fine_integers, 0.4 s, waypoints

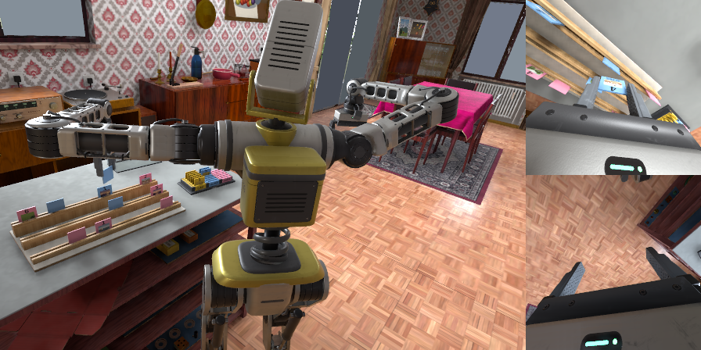R 350 -356 270, 0 0 -100, 0 100 0, 110. L 346 484 151, 1 0 -100, 88 -47 1, 47. Base. Camera -728 207 684, 87 -21 -44, -19 -98 10
34972,-35603,27033,-17,-31414,7,11000,34552,48440,15144,26855,16176,177,4735,0,0,0

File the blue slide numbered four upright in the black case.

34977,-35604,27030,-18,-31413,2,11000,36889,44358,15152,23938,20002,276,4253,-2,-2,1
